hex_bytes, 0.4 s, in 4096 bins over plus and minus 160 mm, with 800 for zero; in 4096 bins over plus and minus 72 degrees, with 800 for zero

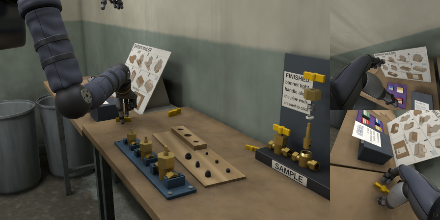R -172 432 1291, 0 100 0, 4 0 100, 40, tips 15 19 125, 24 74 126, 6 75 125, -10 40 66, -22 39 60. L -216 21 1492, 0 100 0, -48 0 -88, 96, tips 15 12 123, 21 -106 124, 4 -106 125, -13 -107 122, -28 -104 102. Base. Camera 448, -1 30 95, 100 3 0

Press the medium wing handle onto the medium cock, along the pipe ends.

800800800800800800BEC8028408018007A98008007B7800800800800800800800800800800800800800000800800800800800800800800800800800800800800800800800800
